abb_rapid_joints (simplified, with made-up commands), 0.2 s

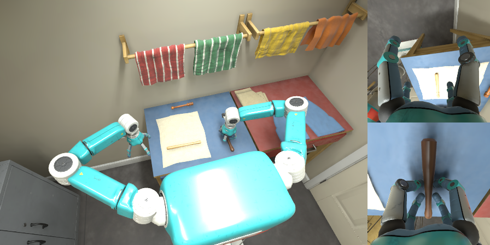R joints 74 56 -83 117 -100 76 30, 390 -204 825, -1 -1 -100, -70 -72 1, 28, tips 0 -21 122, 21 0 122, 0 20 122, -22 0 122. L joints 86 77 -82 118 -82 79 92, 405 300 939, -1 0 -100, 82 57 -1, 126, tips 0 73 123, 73 0 123, 0 -73 123, -73 0 123. Torso joints 408. Base. Camera -127 148 1868, 55 -10 -83, -25 -97 -5
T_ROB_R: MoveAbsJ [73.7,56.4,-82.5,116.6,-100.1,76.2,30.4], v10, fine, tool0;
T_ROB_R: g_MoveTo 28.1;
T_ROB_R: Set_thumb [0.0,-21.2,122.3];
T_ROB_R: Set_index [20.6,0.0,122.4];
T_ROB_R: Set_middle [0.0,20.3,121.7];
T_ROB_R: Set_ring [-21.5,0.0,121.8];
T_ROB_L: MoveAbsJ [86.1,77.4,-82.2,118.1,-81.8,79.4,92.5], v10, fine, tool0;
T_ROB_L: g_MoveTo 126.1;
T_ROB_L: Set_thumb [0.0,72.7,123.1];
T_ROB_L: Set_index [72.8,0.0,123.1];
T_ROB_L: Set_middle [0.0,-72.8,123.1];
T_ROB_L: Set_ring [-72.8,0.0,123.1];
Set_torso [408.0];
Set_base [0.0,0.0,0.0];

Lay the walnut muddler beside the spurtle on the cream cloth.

T_ROB_R: MoveAbsJ [75.8,57.2,-81.7,117.4,-97.6,77.3,31.9], v100, fine, tool0;
T_ROB_R: g_MoveTo 13.5;
T_ROB_R: Set_thumb [0.0,-13.5,119.1];
T_ROB_R: Set_index [9.1,0.0,117.8];
T_ROB_R: Set_middle [0.0,10.9,117.9];
T_ROB_R: Set_ring [-12.0,0.0,117.9];
T_ROB_L: MoveAbsJ [86.0,77.3,-82.2,118.1,-81.8,79.4,92.5], v10, fine, tool0;
